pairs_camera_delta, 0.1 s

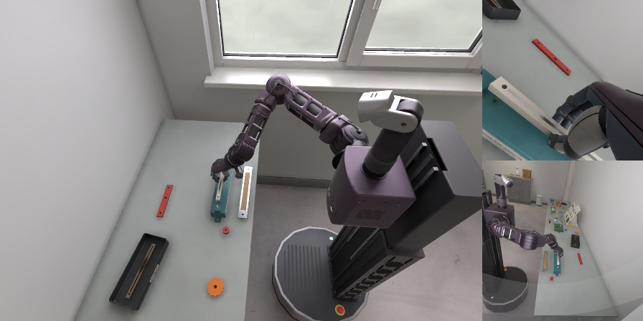R -83 77 1041, 3 62 79, -99 -7 10, 12, tips 13 26 104, 20 50 105, 5 50 105, -9 36 47, -18 35 43. Base. Camera 942, -4 -62 -78

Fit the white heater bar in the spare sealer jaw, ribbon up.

position x=+1 y=+11 z=+12 grip=-12 thumb thumb_x=+1 thumb_y=+12 thumb_z=-4 index index_x=-1 index_y=-6 index_z=-2 middle middle_x=+0 middle_y=-5 middle_z=-2 ring ring_x=+0 ring_y=+0 ring_z=+0 little little_x=+0 little_y=+0 little_z=+0
